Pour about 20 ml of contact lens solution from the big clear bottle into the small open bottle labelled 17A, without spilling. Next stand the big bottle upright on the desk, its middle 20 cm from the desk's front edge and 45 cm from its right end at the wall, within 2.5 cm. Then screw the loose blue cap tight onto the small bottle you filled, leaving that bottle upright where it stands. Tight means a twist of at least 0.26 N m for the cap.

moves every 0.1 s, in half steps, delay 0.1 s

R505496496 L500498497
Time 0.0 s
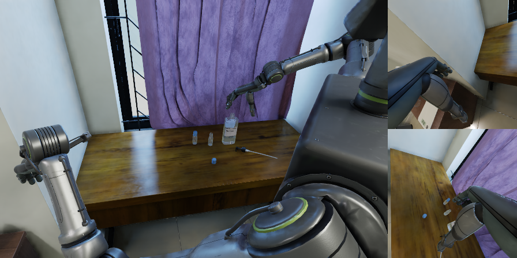C533 R567629505500600500416500554114t518487647i525624648m505625649r485625645l467623622e668540484 L403629372500600500584500446114t518513647i525376648m505376649r485375645l467377622e461632307

R507502510497504502500m500499500
R510510530493508508500
R516522561488516514500t500502501i500499500r500499500l500499501
R522536589483522520500t500508502i500496501m500498500r500498500
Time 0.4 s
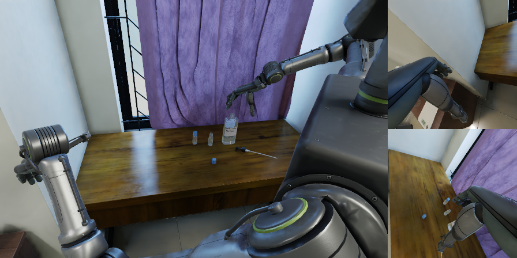C533 R567630507498600498417500556114t518487647i525624648m505624649r485625645l467623622e669542484 L403629372500600500584500446114t518513647i525376648m505376649r485375645l467377622e461632307

R527548610478528524500t500501500i500498500m500499500
R532556619476530528500t500499500i500499500l500501499
R536558621476532531500t500498500m500499500r500499500l500499500
R536558621477534532500t500499500l500501499
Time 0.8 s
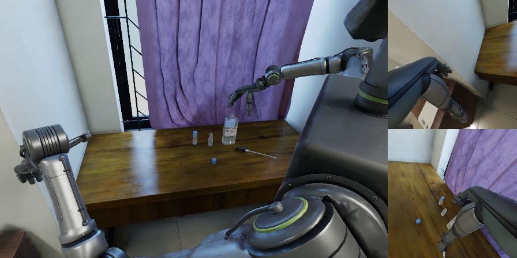C533 R571638524484598486426497568114t518490648i525621649m505623649r485623645l467622623e674557482 L403629372500600500584500446114t518513647i525376648m505376649r485375645l467377622e461632307

R536558618480534533500t500501500i500499500r500498500l500499501
R538558617482534533500r500499500l500498501
R539562611482534533500t500502501i500498501m500499500r500498500
R539564606482534533500i500499500r500499500l500502499
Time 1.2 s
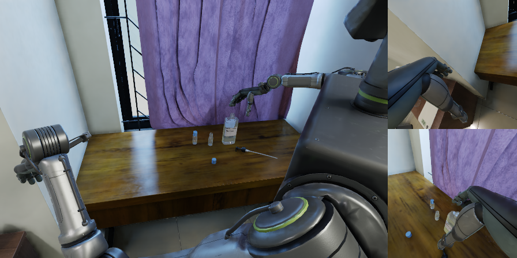C533 R575647543464591479441495580112t518491648i525620649m505622649r485621645l467620624e675578480 L403629372500600500584500446114t518513647i525376648m505376649r485375645l467377622e461632307

R543574593481534534500i500499500r500498500l500501500
R546584578480534533500t500506501i500497500m500499500r500498500l500498501
R547594560480532533500t500500499i500499500m500498500l501500500
R547598542480530530500t500502500i500498500r500499500l500499500
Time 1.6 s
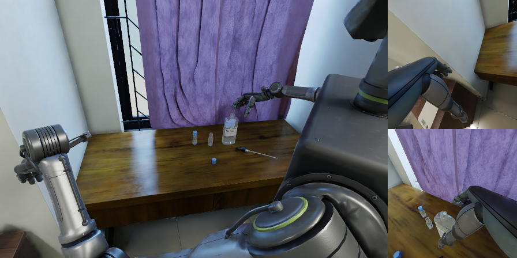C533 R580657557446581478455495589108t518494649i525618649m505621649r485619645l467620624e670596478 L403629372500600500584500446114t518513647i525376648m505376649r485375645l467377622e461632307

R542590526482526526500t500508501i500495501m500496500r500499500l500498501
R532574513487522520500t499500500i500501500m500499500l499500500
R522548506491516512500t500497499i500502500m500499500l500499501
R513524500t500495499
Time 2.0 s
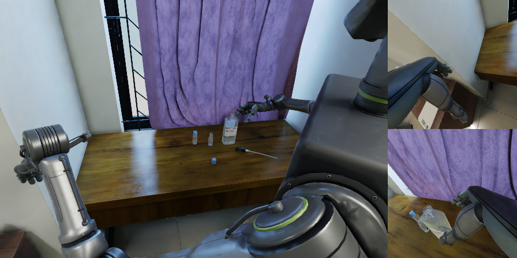C533 R587673563430568479470499595102t518497649i525616650m505618649r485618645l466620624e664609476 L403629372500600500584500446114t518513647i525376648m505376649r485375645l467377622e461632307

hold
hold
hold
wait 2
R502494496
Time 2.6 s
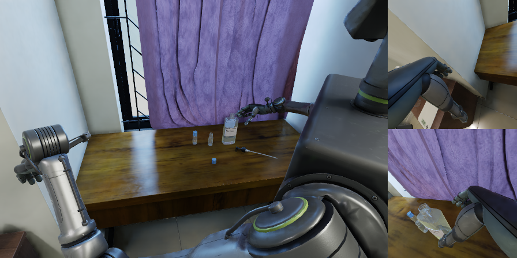C533 R588675564429567480473500596106t518494648i525617650m505618649r485618645l467618625e663612475 L403629372500600500584500446114t518513647i525376648m505376649r485375645l467377622e461632307

R501492494
hold
hold
hold
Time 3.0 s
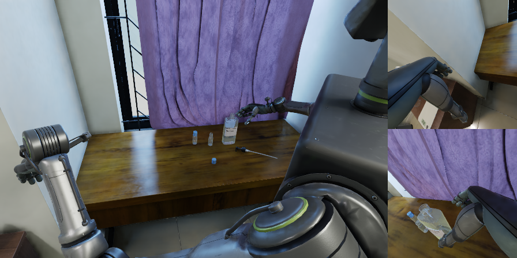C533 R588674563429567480473500596106t518494648i525617650m505618649r485618645l467618625e663612475 L403629372500600500584500446114t518513647i525376648m505376649r485375645l467377622e461632307

hold
R487508490t500503500i500498500m500497500r500497500l500498501
R472522483t500504501i500499500m500499500r500495500l500496502
R453540478t500515502i500494501m500496500r500495500l500496502
R442550476t500501500i500499500r500498500l500499500
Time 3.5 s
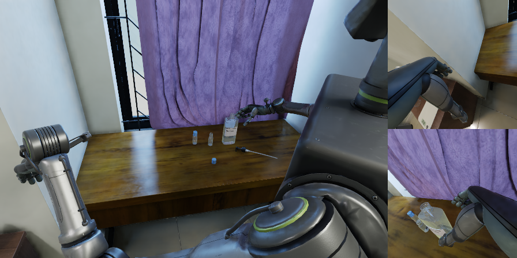C533 R585676562429567480473500596101t518497649i525616650m505616649r485614645l467615626e663613474 L403629372500600500584500446114t518513647i525376648m505376649r485375645l467377622e461632307

R438552477501502502500t500499499i500498499m500495500r500496500l500498501
R443550478t500497498i500497499m500495500r500495500l500496502
R452540483t500501499m500495500r500495500l500497501
R464532485500500500500t500503500i500495500m500495500r500497500 L502498496
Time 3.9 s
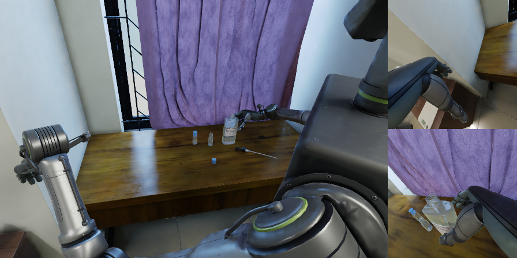C533 R576685559428567480474500596092t518500648i525611649m505610649r485609645l467610628e657621472 L402629372500600500584500446114t518513647i525376648m505376649r485375645l467377622e461632307

R477518490t500504500i500497500m500499500
Rt500514501i500493501m500497500
Rt500501500i500499500m500499500
R500498497t500500499i500498500m500497500r500498500l500498501
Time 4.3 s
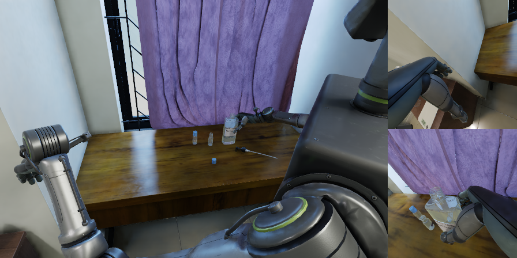C533 R572688558428567480474500596082t518506648i525606649m505607649r485607645l467609629e653624471 L403629372500600500584500446114t518513647i525376648m505376649r485375645l467377622e461632307

Rt500500499i500496499m500495500r500494500l500495501
Rt500507500i500492500m500492500r500491500l500492501
Rt500510500i500490500m500490500r500490500l500490500
Rt500511500i500490500m500489500r500490500l500490500
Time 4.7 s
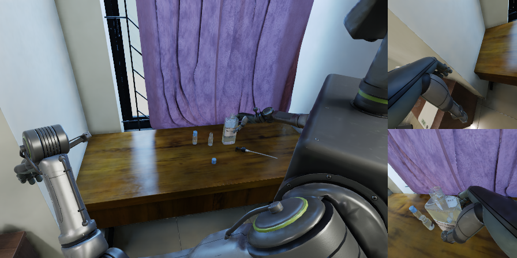C533 R572689558428567480474500596073t518510648i525601649m505601649r486601645l467603630e653624471 L403629372500600500584500446114t518513647i525376648m505376649r485375645l467377622e461632307

Rt500511500i500489500m500489500r500490500l500490500
Rt500510500i500489500m500489500r500489500l500490500
Rt500509500i500489500m500490500r500489500l500490500
Rt500500499i500499500m500499500r500495500l500495500
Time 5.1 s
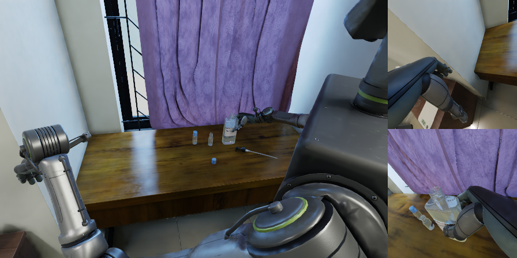C533 R572689558428567480474500596046t518522648i525587649m505586649r486586645l467588630e652624471 L403629372500600500584500446114t518513647i525376648m505376649r485375645l467377622e461632307

Rt501514497i500494498m500498498r500498500
Rt502528493i500488496m500496497
Rt503534491i499483496m500492498r500495499
Rt502531492m500492498
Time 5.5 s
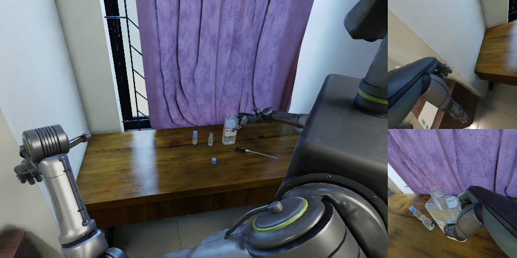C533 R572689558428567480474500596043t518525647i525586649m505586649r485583645l467584630e653625471 L403629372500600500584500446114t518513647i525376648m505376649r485375645l467377622e461632307

Rt502531491i499480495m500489497l500497500
Ri500479495r500494499
hold
Ri500480495
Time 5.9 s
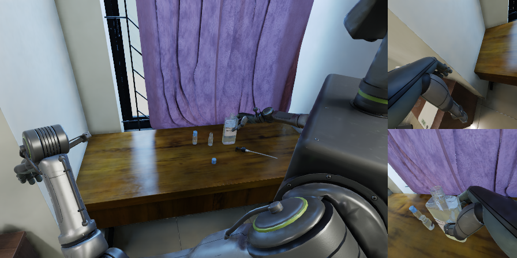C533 R572689558428567480474500596040t519527647i525585649m504584649r485581645l467582630e653624471 L403629372500600500584500446114t518513647i525376648m505376649r485375645l467377622e461632307

hold
hold
R500474497
R500450497500500497500
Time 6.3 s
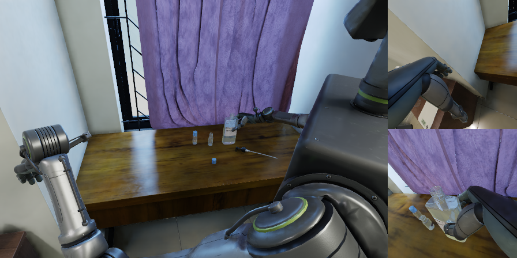C533 R572689558428567480474500596040t519527648i525585649m505584649r485581645l467582630e653624471 L403629372500600500584500446114t518513647i525376648m505376649r485375645l467377622e461632307

R498424497503500490500
R496412495506498481500
R492420493508498471500
R491436494509498466500
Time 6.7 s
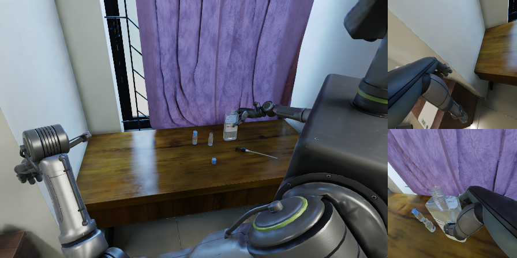C533 R572679558433572481473501596040t519527648i525585649m504584649r485581645l467582630e658619473 L403629372500600500584500446114t518513647i525376648m505376649r485375645l467377622e461632307

R488454494511498462500
R488468494512498459500t500531490r501494498
R488478494512498456500
R489482496512498456500
